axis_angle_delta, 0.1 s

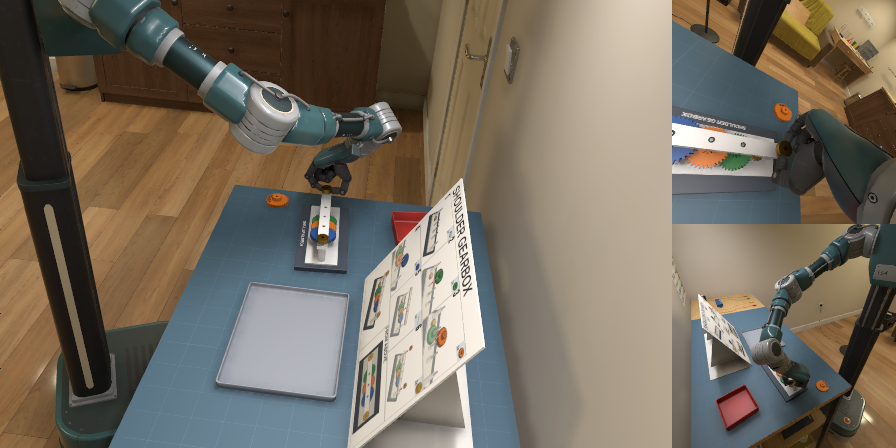R 501 -145 61, 0 0 -100, -75 67 0, 10, tips 17 29 105, 18 63 107, 7 44 71, -10 40 63, -21 39 57. Base. Camera 84 -1275 801, 30 77 -57, 94 -32 7

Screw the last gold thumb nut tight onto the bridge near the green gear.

position: 0.0 -0.1 0.0; rotation: 0.00 0.00 -1.00 17.8; gripper: 0.0; thumb: 0.1 0.8 -0.2; index: 0.1 -1.0 -0.4; middle: 0.0 0.0 -0.3; ring: 0.0 0.0 -0.3; little: 0.1 0.0 -0.2
base: 0.0 0.0 0.0
